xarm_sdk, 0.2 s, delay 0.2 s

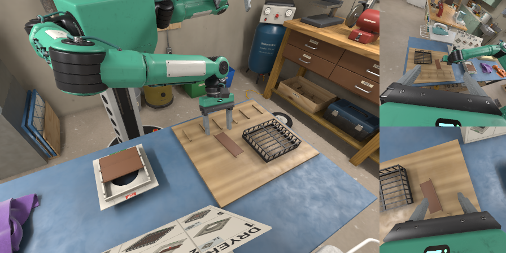R 641 4 960, 38 -21 -90, -44 -90 3, 76. L 454 283 1275, 63 -59 -51, -58 -79 21, 110. Camera 878 -409 1430, -48 52 -71, 73 68 1
right.set_servo_cartesian([641.0, 3.6, 960.3, 178.3, -25.6, -25.7])
right.set_gripper_position(587)
left.set_servo_cartesian([454.1, 283.1, 1275.1, 157.6, -56.8, -17.0])
left.set_gripper_position(850)

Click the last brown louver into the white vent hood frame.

right.set_servo_cartesian([656.5, 41.5, 932.1, 180.1, -26.1, -14.5])
left.set_servo_cartesian([454.0, 282.9, 1275.2, 157.7, -56.9, -17.1])
